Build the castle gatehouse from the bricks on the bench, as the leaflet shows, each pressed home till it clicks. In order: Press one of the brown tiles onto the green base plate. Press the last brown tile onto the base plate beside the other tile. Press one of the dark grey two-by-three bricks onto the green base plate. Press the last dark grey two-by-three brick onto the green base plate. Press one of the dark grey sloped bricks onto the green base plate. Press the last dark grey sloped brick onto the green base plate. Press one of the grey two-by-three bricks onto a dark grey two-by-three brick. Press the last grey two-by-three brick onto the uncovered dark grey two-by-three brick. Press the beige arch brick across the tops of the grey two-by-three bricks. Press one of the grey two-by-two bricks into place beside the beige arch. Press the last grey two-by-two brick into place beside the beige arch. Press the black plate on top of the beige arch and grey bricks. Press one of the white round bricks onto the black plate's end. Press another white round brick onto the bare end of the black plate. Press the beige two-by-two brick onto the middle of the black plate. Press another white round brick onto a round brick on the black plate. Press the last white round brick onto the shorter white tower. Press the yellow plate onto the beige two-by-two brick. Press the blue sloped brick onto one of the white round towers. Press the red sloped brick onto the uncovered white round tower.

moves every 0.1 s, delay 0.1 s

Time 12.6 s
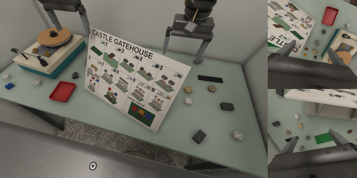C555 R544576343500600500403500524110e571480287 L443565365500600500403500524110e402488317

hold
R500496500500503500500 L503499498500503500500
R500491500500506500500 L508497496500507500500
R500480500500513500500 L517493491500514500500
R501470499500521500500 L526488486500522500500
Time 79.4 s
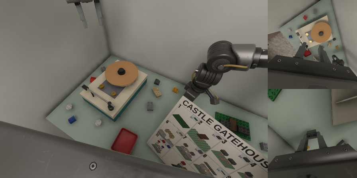C555 R574639324500600500416500446030e622544297 L463557363500600500595500530042e418482318

R553499468500540500500e545496459
R553501467499540500500
R552501469499539500500
R553500470499539500500
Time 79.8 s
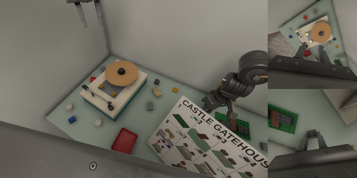C555 R594640311500600500400500498030e639545279 L464558363500600500595500530042e418482319

R553500471500536499500
R555501476500529499500
R556502483500520500500e523500453
R558503490500510500500
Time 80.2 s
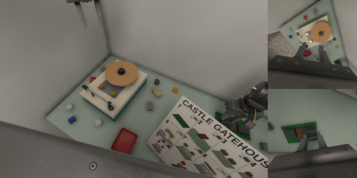C555 R615640302500600500407500537030e650546259 L464557363500600500595500530042e418482319

R557504495
R550506498
R538509499
R523509500
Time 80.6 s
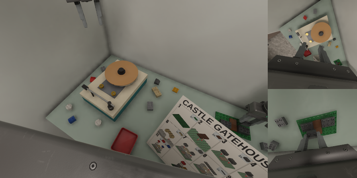C555 R635642300499600500408499540030e654547249 L464557363500600500595500530042e418482319

R510507500
R502504500
hold
hold
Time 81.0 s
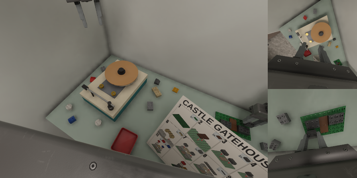C555 R637644300500600500408500540030e654548248 L464557363500600500595500530042e418482318

hold
hold
hold
R499499501
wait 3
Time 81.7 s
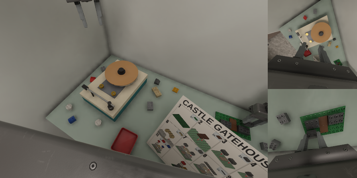C555 R637644300500600500408500540030e654548248 L464557363500600500595500530042e418482318

R500501501
R501504501
R501509501
R501514501
R500514500
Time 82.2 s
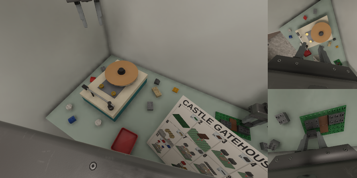C555 R638646300500600500408500540030e654549249 L464557363500600500595500530042e418482318

R500512499
R500508499
hold
R500502500
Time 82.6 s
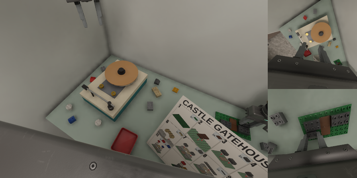C555 R638651300500600500408500540030e654551250 L464557363500600500595500530042e418482318

hold
hold
R500500500
R500499500
R500499500500501500500
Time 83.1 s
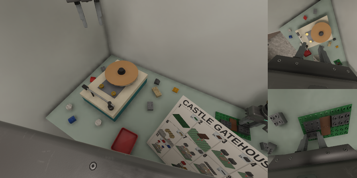C555 R638651300500600500408500540030e654551250 L464557363500600500595500530042e418482318

hold
R499500499
R499502499
R500504500
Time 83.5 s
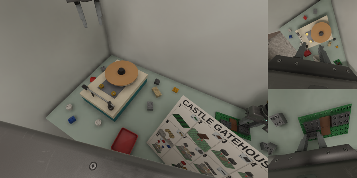C555 R638651300500600500409500541030e654551250 L464557363500600500595500530042e418482318

R500506500
R500508500
R500510500
R500508500
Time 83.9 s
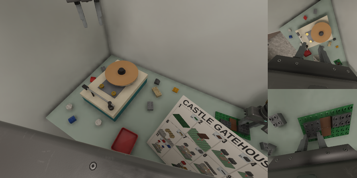C555 R638652300500600500409500541030e654552250 L464557363500600500595500530042e418482319

hold
hold
R500504500
R501501500500500500512
R501500500
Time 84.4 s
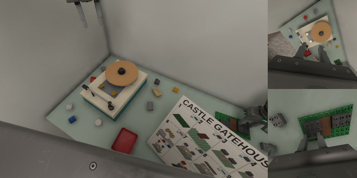C555 R638652300500600500409500541030e654552250 L464557363500600500595500530042e418482319

hold
hold
hold
hold
hold
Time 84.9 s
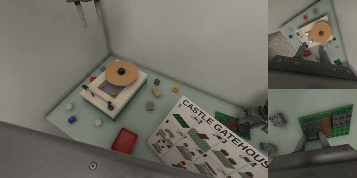C555 R638652300500600500409500541042e654552250 L464557363500600500595500530042e418482318

R500494500
R499488500
R495480503
R489477507
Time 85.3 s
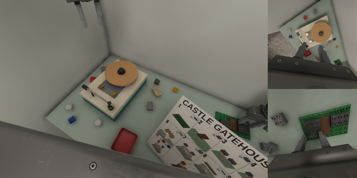C555 R637648300500600500409500541042e654550249 L464557363500600500595500530042e418482318

R477481516
R465488524500498500500
R456495531499493500500e483494544
R451498534499487500503
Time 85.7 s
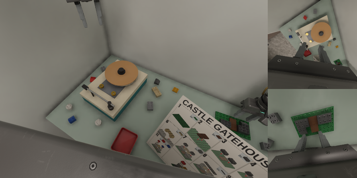C555 R625642309500600500407500538042e650548260 L464557363500600500595500530042e418482319

R450499535500479500500
R449500534500473500505
R450500534500470500500
R450500534500470500500e464496546
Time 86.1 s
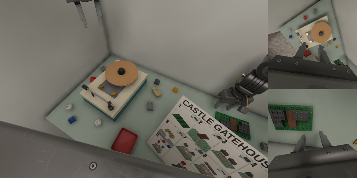C555 R606642322501600500400501506047e639547279 L464557363500600500595500530042e418482318

R450500535500469501500
R451500535500469501503
R450500534500469500500
R450500534501469500500
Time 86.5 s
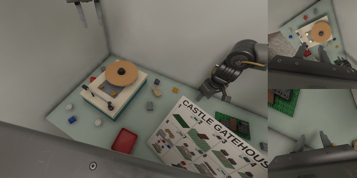C555 R587642336500600499407500464050e623547296 L464558363500600500595500530042e418482318

R450499534501469500500e452496533
R451499534501469500504e449495530
R451499534500469500500e444497528
R450500534500469500500e440499525
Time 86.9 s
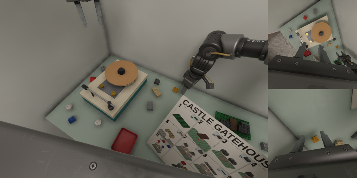C555 R568642350500600500430500429054e603545308 L464557363500600500595500530042e418482318

R450500534500473500500e439501522
R451501534501478500500e438503518
R452502533501486500500e435508514
R455504531501492500500e433512509
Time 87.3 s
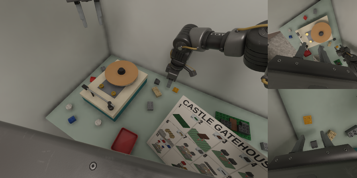C555 R549642364500600500455500411054e578546316 L464557363500600500595500530042e418482318

R464507525
R475510518
R487511510
R496508504
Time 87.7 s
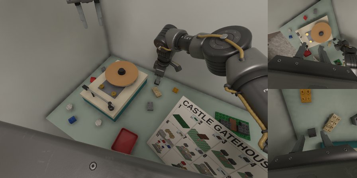C555 R538646371500600500457500410054e559554317 L464558363500600500595500530042e418482319

R501505501
hold
R500500500
hold
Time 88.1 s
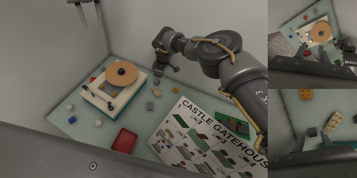C555 R537648372500600500457500410054e557555317 L464558363500600500595500530042e418482319

hold
R501503500
R501506500
R500511500
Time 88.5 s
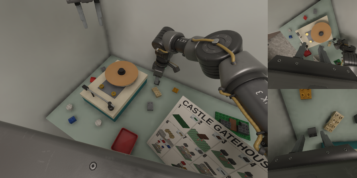C555 R538649372500600500457500410054e557556317 L464558363500600500595500530042e418482319

R499514500
R499513500
R500509500
R500505500
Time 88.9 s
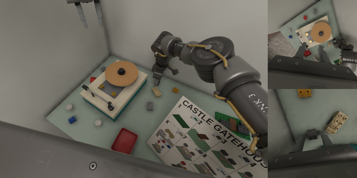C555 R537653372500600500457500410054e555560316 L464558363500600500595500530042e418482319

hold
R500500500500501500500
hold
hold
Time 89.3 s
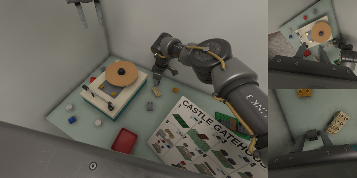C555 R537654372500600500456500410054e555560316 L464558363500600500595500530042e418482319

R500500500500500500460
R500500500500500500460
R500500500500500500460
R500499500500500500461
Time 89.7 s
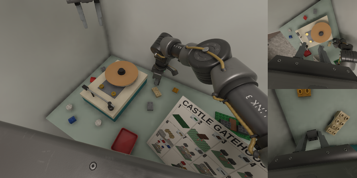C555 R537654372500600500456500410031e555560316 L464558363500600500595500530042e418482319

hold
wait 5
R501500499
hold
hold
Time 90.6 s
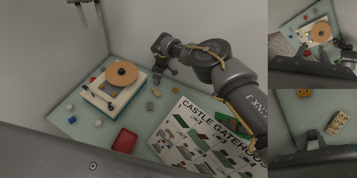C555 R538654371500600500456500410030e555560316 L464558363500600500595500530042e418482319

R500500500
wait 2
R500494500
R500487499
R502478497500498500500
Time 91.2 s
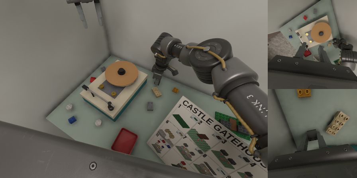C555 R538653372500600500456500410030e556558316 L464558363500600500595500530042e418482319

R505473493500496500500
R514475483500490500500
R523483471499484500500
R532491460499478501500e563473493
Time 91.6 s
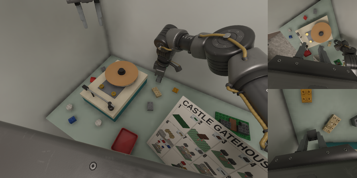C555 R541644367501600501464501407030e571548317 L464558363500600500595500530042e418482319

R537496454499474501500
R539499450499472500500
R539499449499472500500
R539500450499472500500
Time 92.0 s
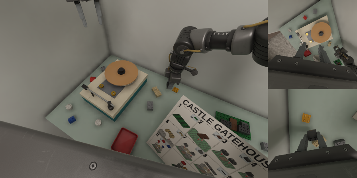C555 R554641350500600500498500400030e594539311 L464557363500600500595500530042e418482318

R540500452499471500500
R544501456499471500500e546487476
R547500462500472500500e548493472
R552500468500473500500e551500467
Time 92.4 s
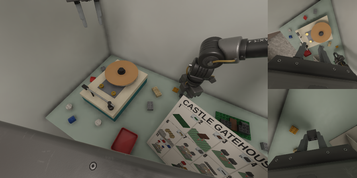C555 R570641332500600500536500407030e613535301 L464557363500600500595500530042e418482318

R555500471500472500500e553510462
R557500474499472500500e552514458
R557500475499472500500e547512456
R556500475500472500500e542507454
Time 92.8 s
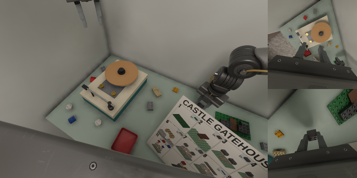C555 R591641320500600500568500426030e633539285 L464557363500600500595500530042e418482318

R555500476501473500500e537509453
R547502479500477499500e529508460
R536506484500482499500
R522507491500489499500
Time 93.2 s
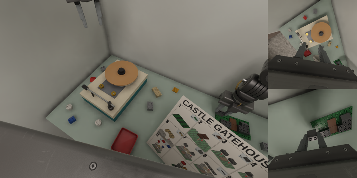C555 R611641311500600500588500453030e645541270 L464557363500600500595500530042e418482318

R510507496500495500500
R502504499500498500500
hold
hold
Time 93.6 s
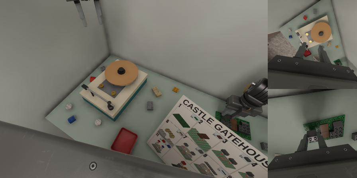C555 R615643309500600500591500460030e646542267 L464557363500600500595500530042e418482318

R500500500
hold
R500501501
R500502501
R501506501
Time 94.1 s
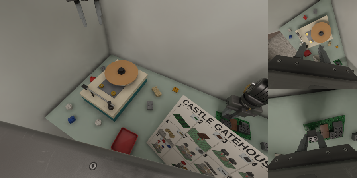C555 R615644310500600500591500460030e646542268 L464557363500600500595500530042e418482318

R501512500
R501515500
R500514500
R500510499
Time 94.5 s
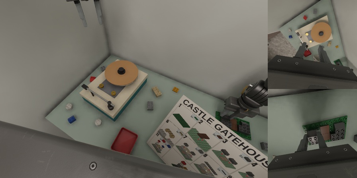C555 R616648310500600500591500460030e645546269 L464557363500600500595500530042e418482318

R500505499
R500502500
R500501500
R500501500
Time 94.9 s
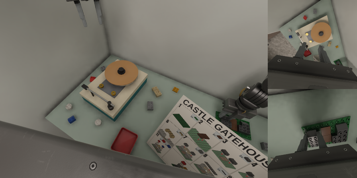C555 R616650310500600500591500460030e645547269 L464557363500600500595500530042e418482318

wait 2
R500503500
R500506500
R500508500
R500510500
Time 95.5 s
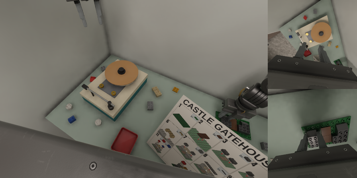C555 R616651310500600500591500459030e646547269 L464557363500600500595500530042e418482319

hold
hold
hold
R500504500
R500501500500500500512
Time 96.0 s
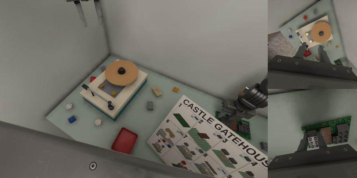C555 R616651310500600500591500459030e646547269 L464557363500600500595500530042e418482319

R500500500
hold
hold
hold
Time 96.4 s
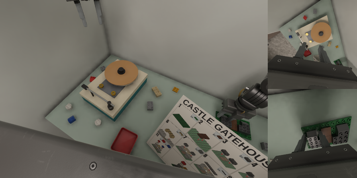C555 R616651310500600500591500459042e645547269 L464557363500600500595500530042e418482318

hold
hold
R500495500
R501488499
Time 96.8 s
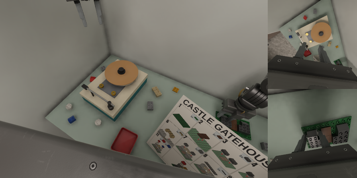C555 R616651310500600500591500459042e645547269 L464557363500600500595500530042e418482318

R504480496500502500500
R510476492501504500505e507483485
R522480484502509499500e514489471
R533488476503514498505e519502458
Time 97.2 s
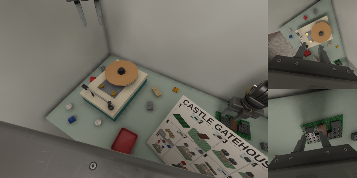C555 R620643307501600502589500454047e649542262 L464557363500600500595500530042e418482318

R543496468503518498500
R548499465504519498503
R551501465504520497500
R551501469503520496500
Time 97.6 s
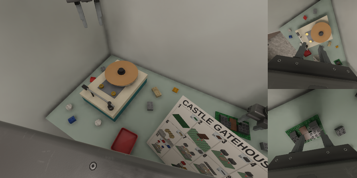C555 R637642294504600506575501434054e656546241 L464557363500600500595500530042e418482319

R553500478503520496500
R555500487503520496500
R559500495503520496500
R561501499502520496500
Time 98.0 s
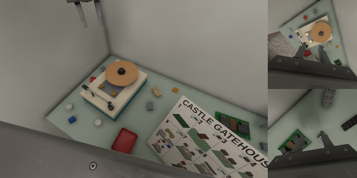C555 R659643287511599508554500416054e658548228 L464557363500600500595500530042e418482319

R560501501502520495500
R557502501502519495500e499499508 Le500500499
R545505502502514496500
R531507502501510497500
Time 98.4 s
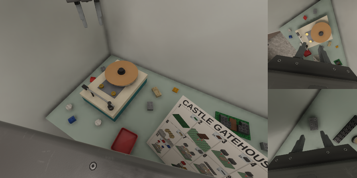C555 R680643287518598506532500405054e657548229 L464557363500600500595500530042e418482318

R516509501
R506508501500502499500
hold
hold
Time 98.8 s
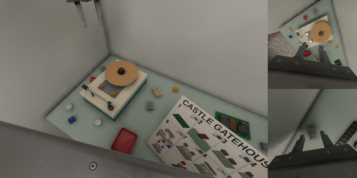C555 R685646287520598506527500404054e657549232 L464557363500600500595500530042e418482318

hold
R500500500
hold
R500502500
R500504500
R500508499
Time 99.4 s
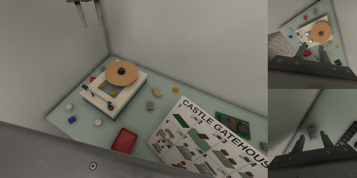C555 R685647287520598506527500404054e657549232 L464557363500600500595500530042e418482318

R500513500
R500514500
R500512500
R500507500
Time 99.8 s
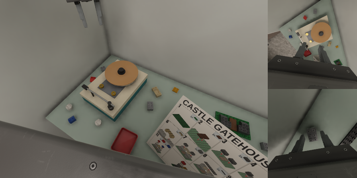C555 R685652287520598506527500404054e657551234 L464557363500600500595500530042e418482318

R500503499
hold
hold
hold
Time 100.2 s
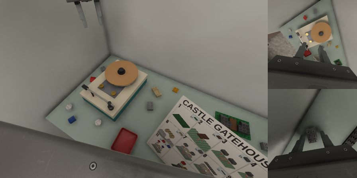C555 R685653287520598506527500404054e657552234 L464557363500600500595500530042e418482318

R500500501500501500460
R500500500500501500460
R500500500500500500460
R500500500500500500460
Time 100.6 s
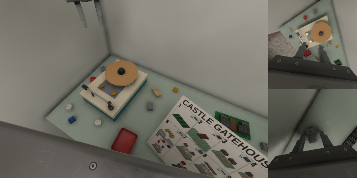C555 R685653287520598506527500404037e657552234 L464557363500600500595500530042e418482318

R500500500500500500463
hold
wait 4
R500494500
R499487500
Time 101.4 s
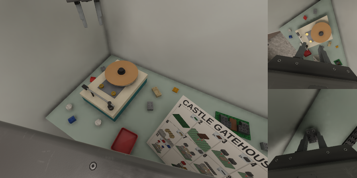C555 R685652287520598505527500404030e657551234 L464557363500600500595500530042e418482318

R497478501500501500500
R492472501500503500500
R479474502500508500500
R465481503500513500500
